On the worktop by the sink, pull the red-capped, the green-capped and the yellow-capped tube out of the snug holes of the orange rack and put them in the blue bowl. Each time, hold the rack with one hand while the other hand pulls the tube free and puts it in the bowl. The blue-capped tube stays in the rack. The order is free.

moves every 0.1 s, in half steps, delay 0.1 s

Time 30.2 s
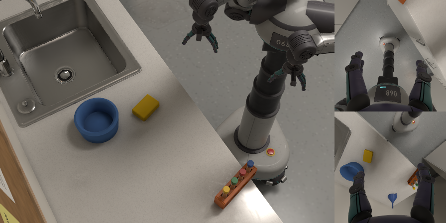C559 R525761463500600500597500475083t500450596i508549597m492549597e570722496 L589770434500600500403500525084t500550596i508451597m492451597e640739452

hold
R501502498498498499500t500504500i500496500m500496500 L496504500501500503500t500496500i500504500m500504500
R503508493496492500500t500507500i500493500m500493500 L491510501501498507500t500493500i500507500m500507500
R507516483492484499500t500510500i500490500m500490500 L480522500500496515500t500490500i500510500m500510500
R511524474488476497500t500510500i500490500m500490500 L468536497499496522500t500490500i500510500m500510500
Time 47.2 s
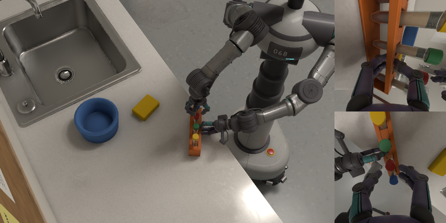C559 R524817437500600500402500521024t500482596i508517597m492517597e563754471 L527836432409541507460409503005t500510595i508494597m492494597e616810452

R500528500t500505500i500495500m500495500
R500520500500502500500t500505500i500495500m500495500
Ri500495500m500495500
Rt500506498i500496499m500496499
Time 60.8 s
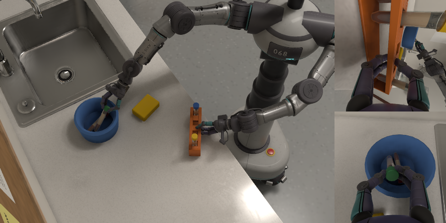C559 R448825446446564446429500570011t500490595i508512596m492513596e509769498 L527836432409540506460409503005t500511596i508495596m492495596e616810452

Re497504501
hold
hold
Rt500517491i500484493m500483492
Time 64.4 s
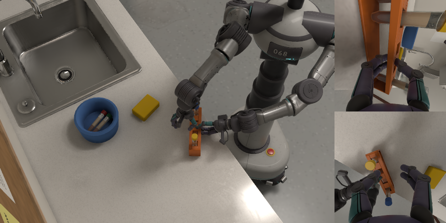C559 R517813420496600493404498527032t500478596i508522596m492522597e551762467 L527836432409540506460409503005t500511596i508495596m492495596e616810452

R544502480513490490500
R519500491506496496500
hold
hold
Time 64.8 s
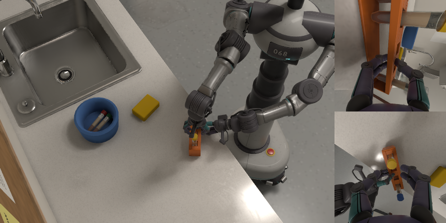C559 R523814417500600500403500523032t500478596i508522596m492522597e550767465 L527836432409540506460409503005t500511596i508495596m492495596e616810452

hold
R500510500t500504500i500497500m500496500
R503522499t500505500i500495500m500495500
R503530499t500505500m500495500
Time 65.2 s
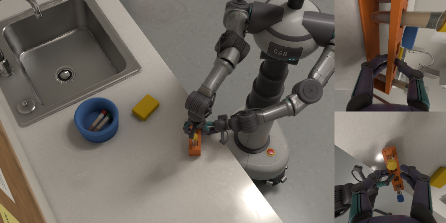C559 R523816417500600500403500523027t500481596i508520597m492519597e551767465 L527836432409540506460409503005t500511596i508495596m492495596e616810452

R503534499t500505500i500495500m500495500
R501528498t500505500i500496500m500495500
R500520500t500506500i500496500m500495500
R499510502t500505500i500496500m500495500
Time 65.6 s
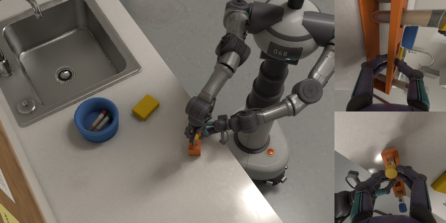C559 R523822417500600500403500523016t500487596i508515597m492514597e551770464 L527836432409540507460408503005t500511596i508495596m492495596e616810452

Rt500501500i500495500m500499500
R500500500t500510496i500493498m500492497
Rt500520489i500486494m500485493
Rt500526483i500481491m500480490
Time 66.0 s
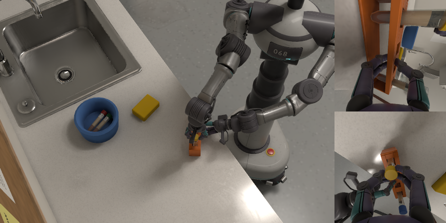C559 R523822417500600500403500523013t500488596i508513597m492512596e551770464 L527836432409540506460408503005t500511596i508495596m492495596e616810452

Ri500481491
R500498500m500480490 Lt500475484i500520488m500520488
R500492500t500524485i500480490m500479490
R500484500
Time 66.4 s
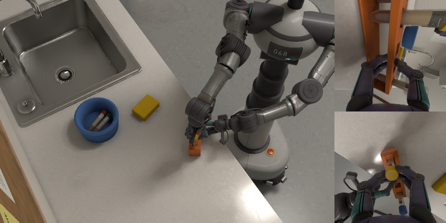C559 R523822417500600500403500523011t500490595i508513596m492512596e551770464 L527836432409540507460408503005t500510595i508494596m492494596e616810452

R500466500
R499446502
R497430503
R487426505497502503500
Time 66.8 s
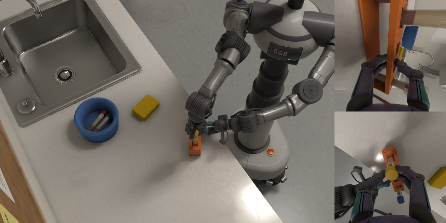C559 R523811417500600500403500523011t500490595i508513596m492512596e550766466 L527836432409540507460409503005t500510595i508494596m492494596e617810452

R458450517488508508500
R428478530480514511500
R409494539475518513500
R402502541472518514500
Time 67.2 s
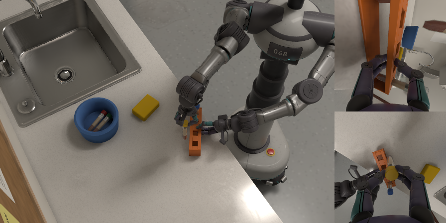C559 R509805422492599487405497532011t500490595i508513596m492512596e549758470 L527836432409540507460409503005t500510595i508494596m492494596e616810452

R399506542471520516500
R399506542471520518500
R399506542471520518500
R398506541473518517500
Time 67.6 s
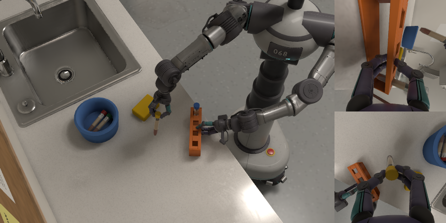C559 R487806431477592468412495546011t500490595i508513596m492512596e541754476 L527836432409540507460409503005t500510595i508494596m492494596e616810452

R398506541473518517500
R399506542471520516500
R400506540471520516500
R400506540471520516500
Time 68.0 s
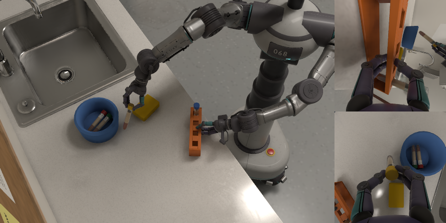C559 R465807439462580454420495559011t500490595i508513596m492512596e528755483 L527836432409540506460409503005t500510595i508494596m492494596e617810452

R400506540471520516500
R407506539474518515500
R432504527480512511500
R461502516488508508500
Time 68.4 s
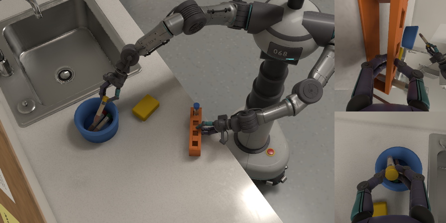C559 R446808447448566446428500569011t500490595i508513596m492512596e516761492 L527836432409540506460409503005t500510595i508494596m492494596e617810452

R482500507
R495500502
hold
hold
hold
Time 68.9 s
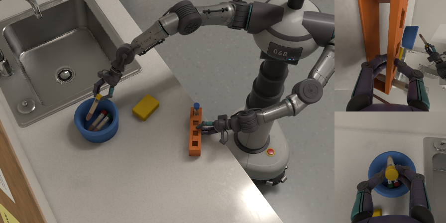C559 R444808448446564446429500571011t500490595i508513596m492512596e515762492 L527836432409540506460409503005t500510595i508494596m492494596e616810452

hold
R500520500t500523486
R500544500
R502562501
R502570501
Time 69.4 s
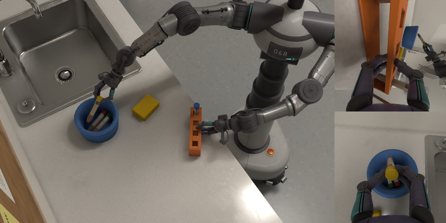C559 R444814448446564446429500571011t500490595i508513596m492512596e512766493 L527836432409540506460409503005t500510595i508494596m492494596e616810452

R500556500 Lt500476485i500521486m500521486
R500534500e482522516
R500516500e491510516
Re498504506
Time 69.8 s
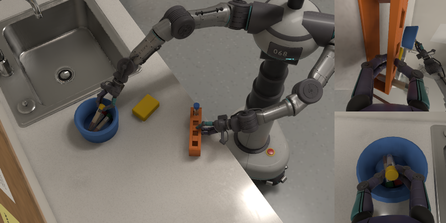C559 R444825448446564446429500571011t500490595i508513596m492512597e509771496 L527836432409540506460409503005t500510595i508494596m492494596e616810452

hold
hold
Rt500518491i500484493m500484493
Rt500506497i500494498m500494498
Rt500499500i500501500m500501500
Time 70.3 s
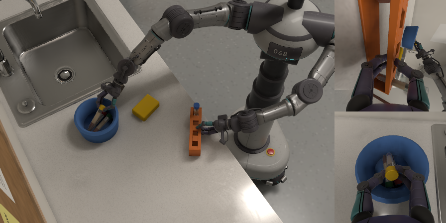C559 R444825448446564446429500571012t500489595i508513596m492512597e509771496 L527836432409540506460409503005t500510595i508494596m492494596e616810452

hold
Ri500501500m500501500
Rt500500499
Rt500498500i500502500m500502500
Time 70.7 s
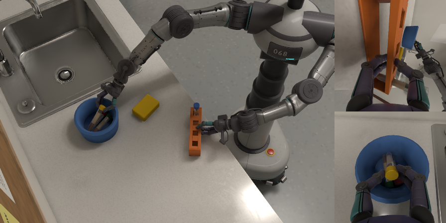C559 R444825448446564446429500571016t500487596i508515597m492514597e509771496 L527836432409540506460409503005t500510595i508494596m492494596e616810452

Rt500492500i500507500m500507499
Rt500489500i500510500m500510499
Rt500492500i500507500m500507500
Ri500503500
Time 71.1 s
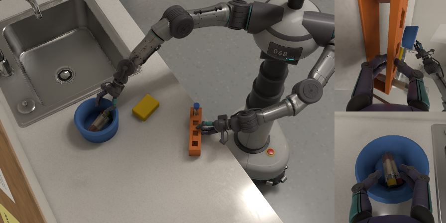C559 R444825448446564446429500571033t500478596i508523597m492522596e509771496 L527836432409540506460409503005t500510595i508494596m492494596e616810452

hold
R502498501
R503488503
R506474507
